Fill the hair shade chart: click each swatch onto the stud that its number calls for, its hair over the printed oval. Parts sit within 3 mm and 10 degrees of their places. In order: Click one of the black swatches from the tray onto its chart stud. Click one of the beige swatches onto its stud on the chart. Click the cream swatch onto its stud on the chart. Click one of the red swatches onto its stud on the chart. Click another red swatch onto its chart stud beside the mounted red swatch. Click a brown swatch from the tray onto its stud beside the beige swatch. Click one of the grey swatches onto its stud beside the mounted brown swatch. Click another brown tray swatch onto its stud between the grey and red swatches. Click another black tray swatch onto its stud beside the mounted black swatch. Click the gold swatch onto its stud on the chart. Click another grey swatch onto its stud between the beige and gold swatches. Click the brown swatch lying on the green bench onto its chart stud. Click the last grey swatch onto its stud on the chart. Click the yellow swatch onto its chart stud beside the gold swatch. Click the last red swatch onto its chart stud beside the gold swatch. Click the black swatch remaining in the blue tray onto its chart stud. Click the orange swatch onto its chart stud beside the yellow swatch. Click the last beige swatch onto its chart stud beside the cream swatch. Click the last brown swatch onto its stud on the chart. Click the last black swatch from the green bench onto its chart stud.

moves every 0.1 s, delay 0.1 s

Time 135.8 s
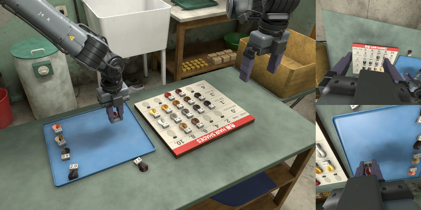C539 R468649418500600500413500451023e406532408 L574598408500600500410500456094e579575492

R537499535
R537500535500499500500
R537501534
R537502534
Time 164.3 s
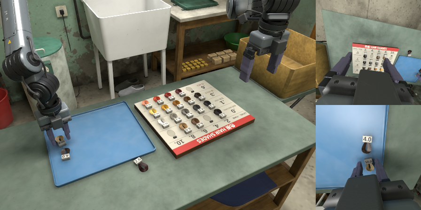C539 R420660400500600500417500444038e396539451 L574598408500600500410500456094e579575493

R500511500
R500507500
hold
hold
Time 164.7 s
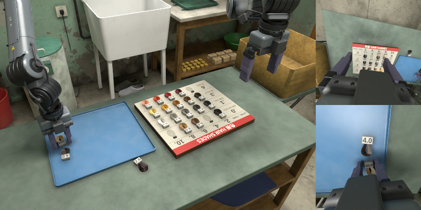C539 R421664400500600500417500444038e399542451 L574598408500600500410500456094e579575493

R499499500500500500462
hold
R500500500
hold
hold
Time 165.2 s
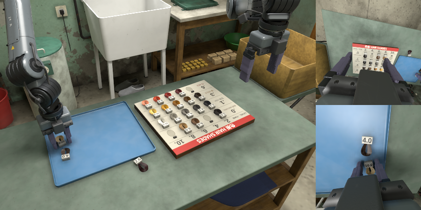C539 R420664400500600500417500444038e398542451 L574598408500600500410500456094e579575493

hold
hold
hold
R500491500
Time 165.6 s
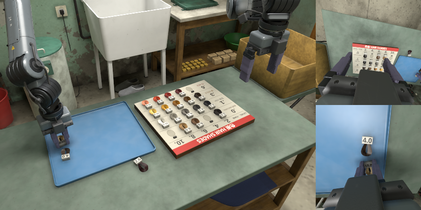C539 R421664400500600500417500444023e399542451 L574598408500600500410500456094e579575493

R502482500
R512477500
R527477501500501500500
R541481502
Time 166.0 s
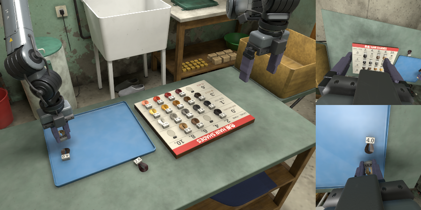C539 R423657400500600500417500444023e396539452 L574598408500600500410500456094e579575493

R550486502500501499500
R555490502
R555492502500501500500
R555494502
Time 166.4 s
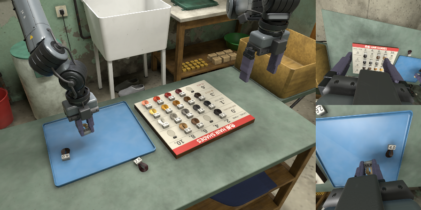C539 R446650401500600500416500446023e400544452 L574598408500600500410500456094e579575493

R555496502500501500500
R555497502
R555498503
R555499503500501500500
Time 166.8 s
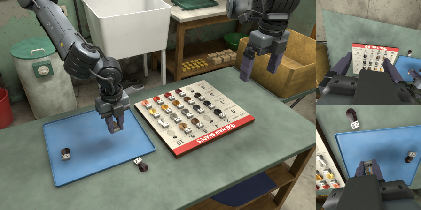C539 R471648403500600500415500447023e411556450 L574598408500600500410500456094e579575493

R555501502
R555502502
R554502502500501499500
R552503502
